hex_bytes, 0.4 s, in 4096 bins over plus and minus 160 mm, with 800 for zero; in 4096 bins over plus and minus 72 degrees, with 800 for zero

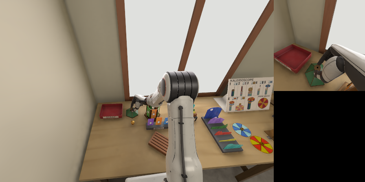R -38 759 669, -47 88 -6, -21 -4 98, 11, tips 22 43 176, 22 88 178, 10 64 89, -15 61 79, -31 60 72. Base. Camera 819, 0 64 77, 100 0 0

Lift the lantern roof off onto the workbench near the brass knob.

7F7802823800800800FFF7F97888247E588182A800800800800800800800800800800800800
